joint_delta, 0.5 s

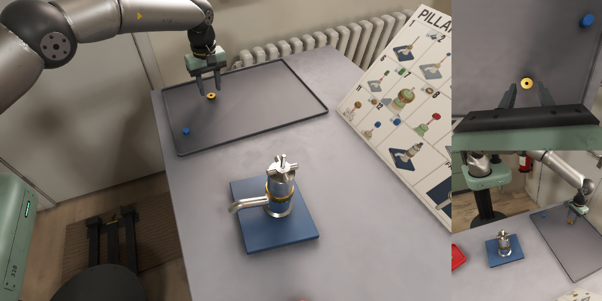R joints -29 67 8 45 -8 68 -60, 645 375 44, 0 0 -100, -100 -8 0, 43. Torso joints 481. Base. Camera 527 -292 530, 13 63 -76, 95 -31 -9

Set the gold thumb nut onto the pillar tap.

R500509500500499491500500 B500500500
